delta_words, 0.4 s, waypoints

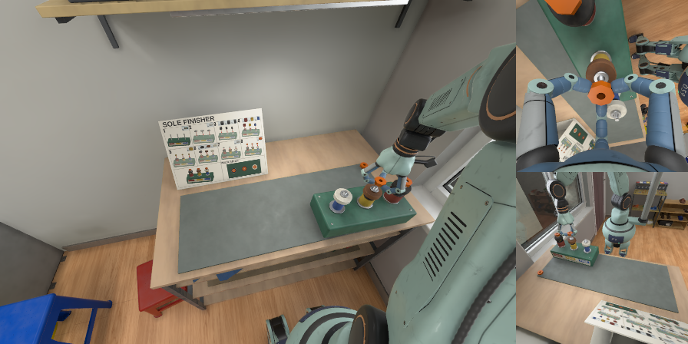R 393 521 392, -1 100 -1, -63 -1 -78, 30, tips 0 -24 132, 19 11 132, -20 11 132. Base. Camera 1534, 0 76 65, 100 0 0

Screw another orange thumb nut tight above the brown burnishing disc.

R right 1 down 21 tipaway 0 close 15t500504498i495497497m504497498
